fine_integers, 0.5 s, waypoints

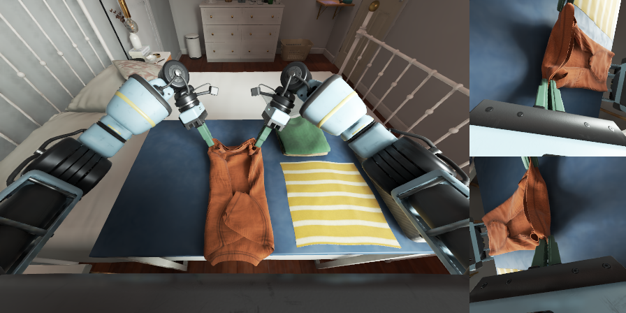R 571 -78 854, -35 43 -83, 92 -1 -39, 4. L 573 81 856, -36 -42 -83, -92 1 40, 4. Base. Head 0 52. Camera 213 0 1230, 62 0 -78, 0 -100 0
57061,-7810,85431,-18930,-17110,-411,387,57311,8073,85565,18791,-17276,248,383,0,0,0,4,8993

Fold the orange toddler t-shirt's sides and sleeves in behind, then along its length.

58558,-7793,82607,-18489,-16206,820,434,58994,8073,82871,18420,-16288,-1004,440,6,-1,0,4,8993
